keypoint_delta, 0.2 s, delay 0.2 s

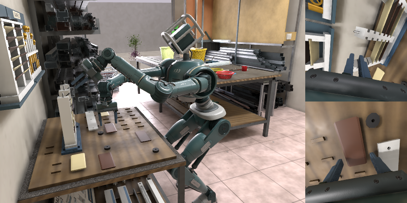R -270 487 1182, 0 100 0, -94 0 -33, 74. L -369 223 1019, -77 58 -26, 55 81 20, 13. Base. Camera 532, -1 30 95, 100 3 0

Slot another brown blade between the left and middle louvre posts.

R501516501498501498498499498 L500500500 B500500500
